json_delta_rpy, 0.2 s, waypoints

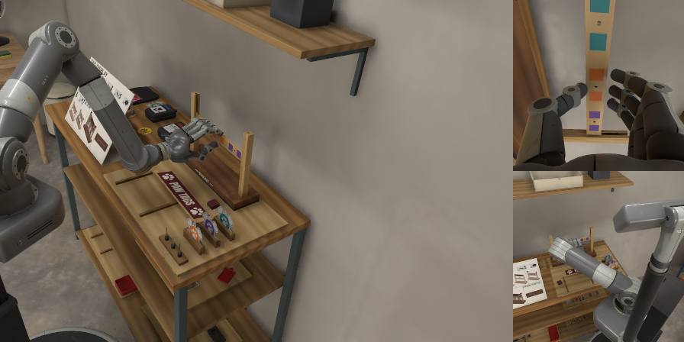R 702 -178 195, 91 -42 1, -1 1 100, 37, tips 0 -32 176, 30 29 178, 0 29 178, -30 29 178. Base. Camera -377 -841 937, 75 33 -57, 47 -88 10

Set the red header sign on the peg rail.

{"arm": {"position": {"x": -13.3, "y": 6.9, "z": -0.1}, "thumb": {"thumb_x": 0.0, "thumb_y": 0.6, "thumb_z": -0.1}, "index": {"index_x": 0.0, "index_y": -0.5, "index_z": -0.1}, "middle": {"middle_x": 0.0, "middle_y": -0.5, "middle_z": -0.1}, "ring": {"ring_x": 0.0, "ring_y": -0.5, "ring_z": -0.1}}}
